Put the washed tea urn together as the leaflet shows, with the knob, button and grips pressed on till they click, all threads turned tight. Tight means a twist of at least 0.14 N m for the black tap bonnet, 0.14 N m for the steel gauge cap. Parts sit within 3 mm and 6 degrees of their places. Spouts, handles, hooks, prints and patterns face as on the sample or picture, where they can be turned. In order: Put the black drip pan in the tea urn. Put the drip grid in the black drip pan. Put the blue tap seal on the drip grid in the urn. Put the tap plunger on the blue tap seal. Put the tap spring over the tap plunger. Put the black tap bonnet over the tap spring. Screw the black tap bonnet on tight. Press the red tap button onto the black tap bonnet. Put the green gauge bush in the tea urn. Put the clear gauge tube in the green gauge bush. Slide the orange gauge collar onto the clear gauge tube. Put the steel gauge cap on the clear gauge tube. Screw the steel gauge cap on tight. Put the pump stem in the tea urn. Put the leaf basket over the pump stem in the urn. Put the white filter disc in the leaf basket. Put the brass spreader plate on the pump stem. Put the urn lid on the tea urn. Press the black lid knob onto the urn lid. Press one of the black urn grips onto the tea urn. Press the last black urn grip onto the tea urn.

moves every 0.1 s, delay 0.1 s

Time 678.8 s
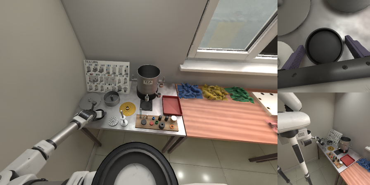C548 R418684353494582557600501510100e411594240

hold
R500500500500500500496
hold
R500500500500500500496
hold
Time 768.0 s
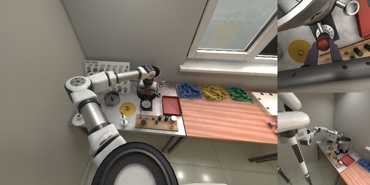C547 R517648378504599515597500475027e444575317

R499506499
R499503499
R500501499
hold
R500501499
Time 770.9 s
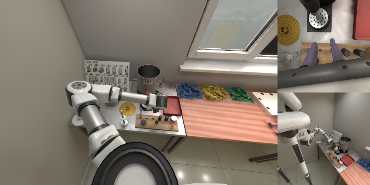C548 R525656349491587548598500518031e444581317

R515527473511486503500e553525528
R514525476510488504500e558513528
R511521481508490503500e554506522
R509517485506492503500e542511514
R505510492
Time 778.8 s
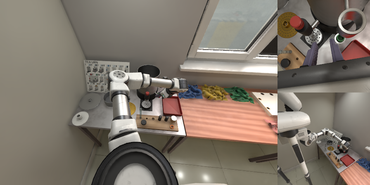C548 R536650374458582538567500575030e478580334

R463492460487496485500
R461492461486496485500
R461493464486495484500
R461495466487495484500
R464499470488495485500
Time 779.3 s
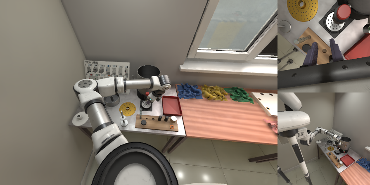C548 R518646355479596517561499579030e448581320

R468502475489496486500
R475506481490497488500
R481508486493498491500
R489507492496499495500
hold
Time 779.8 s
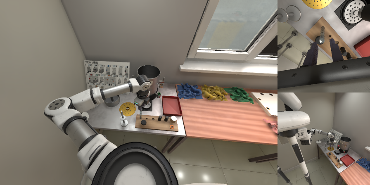C548 R504648344499600501557499582030e428588299

hold
hold
R500507501
R500514501
R500518500
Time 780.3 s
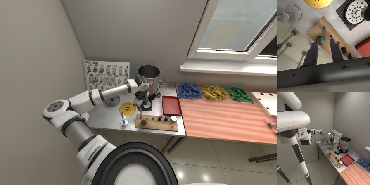C548 R504650344500600501557500582030e427589298

R501515500500499500494
R500510500
hold
hold
R500500500
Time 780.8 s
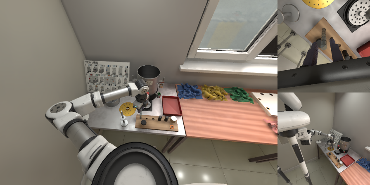C548 R504655344500600501556500583025e427592298

R500500500500500500494
hold
R500500500499500500494
hold
R500500500500500500495
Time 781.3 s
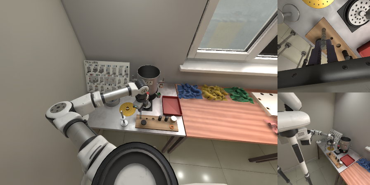C548 R504655344500600500556500583014e427592298

hold
hold
hold
R500490500
R501479501
R506468506500498500500
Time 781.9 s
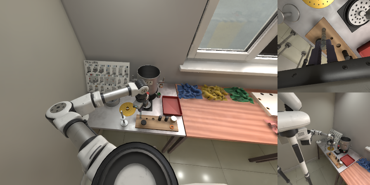C548 R504654344500600500556500583013e427591298

R512463512500495500500
R517458519500491501500
R521455523500489501500
R524453526500487501500
R525454527501486500500
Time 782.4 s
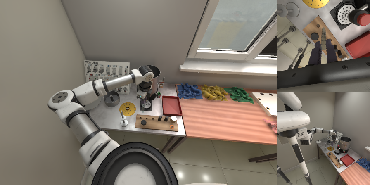C548 R510635351499600500547500588013e433581306

R526455529501485500500
R527457529501484500500e533477525
R528458530500484500500e535468522
R529460531500484500500e538462519
R529461533501485500500e539465517
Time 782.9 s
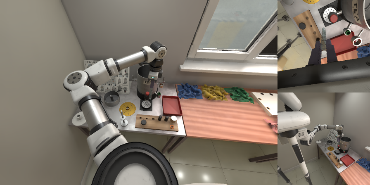C548 R523612365499600500523500597013e448567319

R530466533501485500500
R529473532501486500500
R528481530500488500500
R524492526501490499500
R519503521501492499500
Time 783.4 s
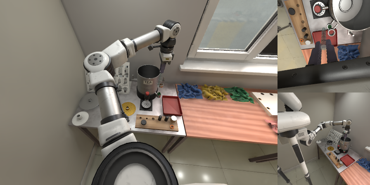C548 R537597381499600500498500600013e468555327

R510518513501495499500
R504530505
R500541501500500500500
R499544500
R499543500
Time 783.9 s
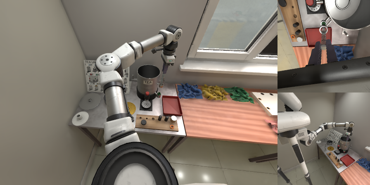C548 R543606387500600501490499600013e474560330

R500537499
R500522499
R500509500
hold
hold
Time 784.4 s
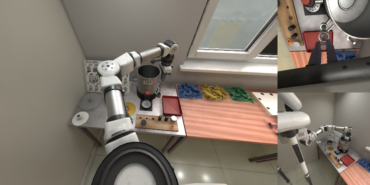C548 R542621387500600500491499600013e472567331

hold
R500504499
R500509499
R500511500500502500500
R499509501500506500500
R500506500500512500500
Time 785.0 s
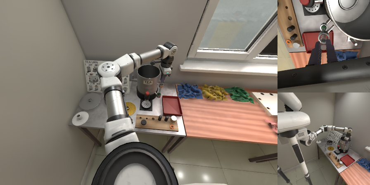C548 R542624387500600500492500600013e472568331

R500505500500517500500
R500504500500519500500
R500505500500520500500
R500508500500520500500
R500510500500518500500
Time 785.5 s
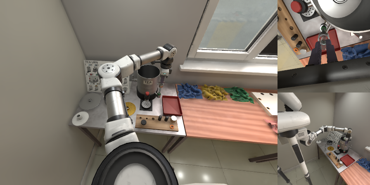C548 R542626387500600501522499598013e472569332

R499509500500511500500
hold
hold
hold
R500511501
R500516500
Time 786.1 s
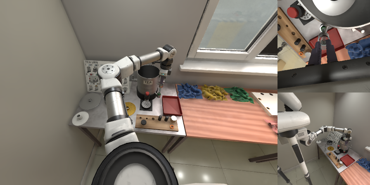C548 R542627387500600501535499594013e471570332

R500520500
R499520500
R499516500
hold
R500506500499500501500
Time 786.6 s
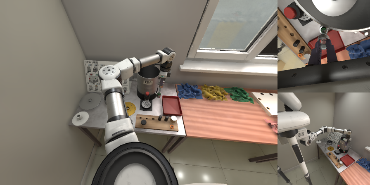C548 R542631387500600501535499594013e471572332

R500502501499500501510
hold
R499501500
hold
hold
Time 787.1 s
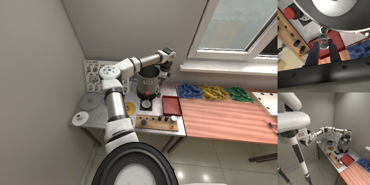C548 R542632387499600500535500594023e472572332

hold
hold
R500488500
R501477498
R504476490500503500500e497493498
R508486478500505500500e495496498
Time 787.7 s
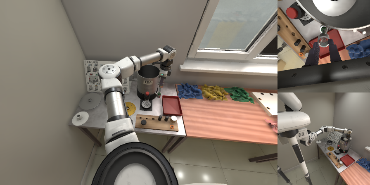C548 R542627387499600501535500594023e472570331

R511500467500508500500
R513511459500509500519
R515522453499511500500
R515528452499512500500
R514532453500513500500
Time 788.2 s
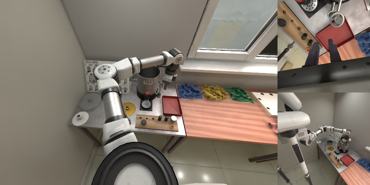C548 R548628371499600501547499588023e468570330

R513534454500513500500
R513536455499513500500
R513538456499513500500
R512539457499513500500
R511540459500512499500e507524502
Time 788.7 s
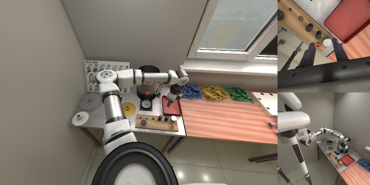C548 R555645348499600501566500575042e468578331

R511542461500511499500
R511544463500510500500
R510543468499508500500
R508541476499507500500
R505536487500505500500
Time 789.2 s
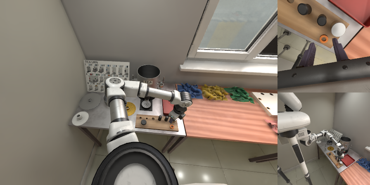C548 R561666329500600501578500562042e473589332

R503529497500503500500
R501517501
hold
hold
hold
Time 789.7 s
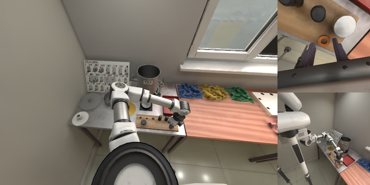C548 R562678326500600500581500558042e476596332

hold
R501505500
R501510500
R501513500
R500510501501500500496
R500507501
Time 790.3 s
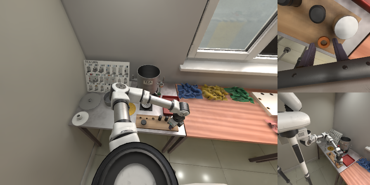C548 R563681326500600500581500558042e477597332

hold
hold
R500500500500500500496
R500500500500500500496
R500500500500500500496
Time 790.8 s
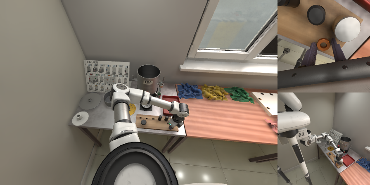C548 R563683326500600501581500558036e477598332

R500500500500500500496
R500500500500500500496
hold
R500500500500500500496
hold
R500500500500500500496
R500498500
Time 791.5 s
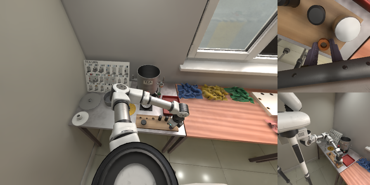C548 R563683326500600501581500558027e477598332

R500489500500500500496
R499477501500500500506
R497467505500500500506
R494461511500499500500
R492457520500498500506
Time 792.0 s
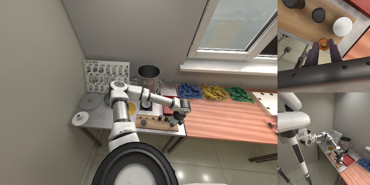C548 R562673328500600501581499558025e476594332

R490456526500498500500
R489456532500498501500
R488457536500497501506
R488458539501496501500
R488459541501496500500
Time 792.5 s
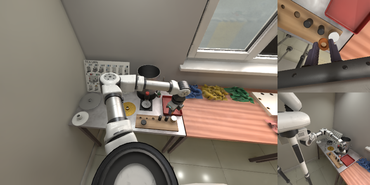C548 R556651342499600501579500562024e469581331

R487461542501497501500
R487462543500497501500
R487464544501497501500
R487466545501496500500
R487470545501496500500
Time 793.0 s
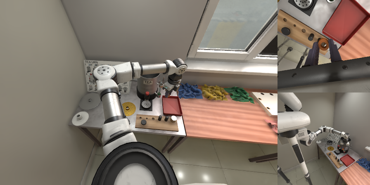C548 R550632363498600502575500566024e467571330

R487474543500497500500
R488480540500497501500
R490486536500497500500
R492494530
R494501523500499500500
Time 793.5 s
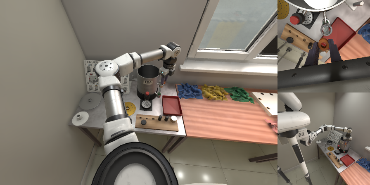C548 R543621383498600502571500570024e471566331

R496503513500499500500
hold
hold
hold
R500505500
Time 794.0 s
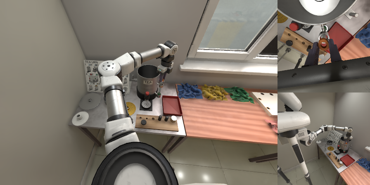C548 R542622387498600501570500571024e473567331

R500510500501500500500e497508500
R500512499501497501500
R500509499501494500500
R500507500500488500500
R500505500500483500500
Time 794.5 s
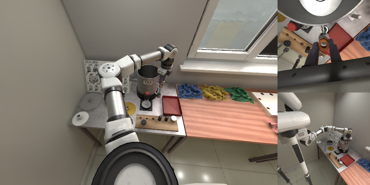C548 R542626387498600503566500575024e472569331

R500504500500481500500
R500505500500480500500
R500507500500480500500
R501507499500482500506
R501506499500489500500
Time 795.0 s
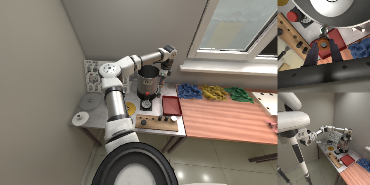C548 R542628387497600502538499592028e472570332

R500505500499496500506
R500504500
hold
R500503500500500500500
R500503500500500500506
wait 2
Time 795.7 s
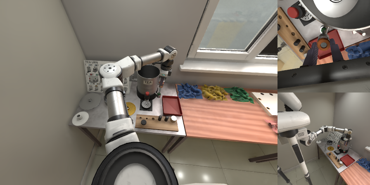C548 R542629387497600501532500595030e473570332

R500507500
R500511499
R501514499
R500513500
R500510500
hold
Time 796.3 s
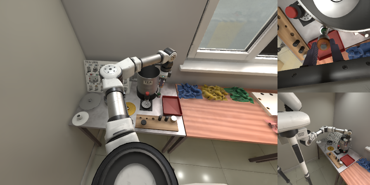C548 R542632387497600501532500595030e473571332

R500505500
R500503500500500500510
R500502500500500500509
hold
hold
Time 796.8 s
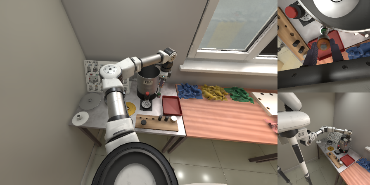C548 R542632387497600502531499595031e472571332

hold
hold
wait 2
R500490500
R501481499500501500500
R507476498500502501500
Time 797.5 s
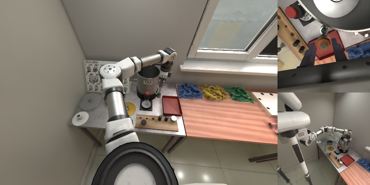C548 R542630387497600501532499595039e472571332

R514481494500504501500
R521492486500506500500
R523505477500508500517
R524518467500509500500
R524527461500509500500
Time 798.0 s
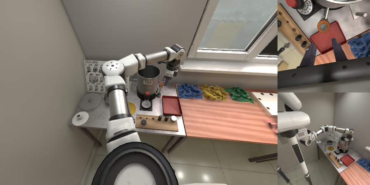C548 R551626380497600502541500591039e476567332

R522533459500509500500
R520536459499509499500e501519502
R518538459499509499500e501524502
R516540459499509499500e503523502
R514542460499510499500
